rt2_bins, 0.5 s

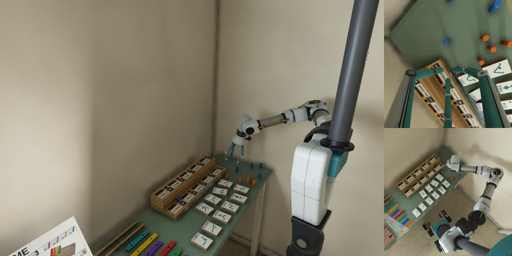R 595 -388 116, 27 4 -96, -61 78 -14, 27, tips 0 -20 200, 17 10 200, -18 10 200. Base. Camera -147 762 847, 64 -68 -35, -73 -68 0

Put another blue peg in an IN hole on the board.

0 124 82 96 130 125 128 215 128 128 128 128 128 128 128 128 128 128 128 128
